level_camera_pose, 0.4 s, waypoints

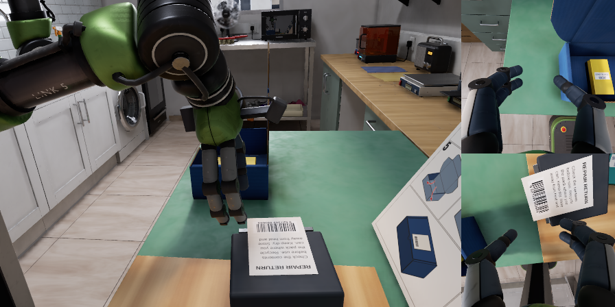R -2 228 397, 16 99 -2, -19 1 -98, 68, tips 0 -43 145, 12 42 146, -12 42 146. L -26 210 910, 66 74 -7, -17 6 -98, 50, tips 0 34 145, 12 -33 146, -12 -33 147. Base. Camera 351, -2 38 92, 100 5 0
R499557349516599498481501402068t500500500i500500500m500500500 L493552478566574493483506402050t500500500i500500500m500500500 B500500500

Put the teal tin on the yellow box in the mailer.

R510557321515599495471500404068t500499500 L493552477566574493483506402050
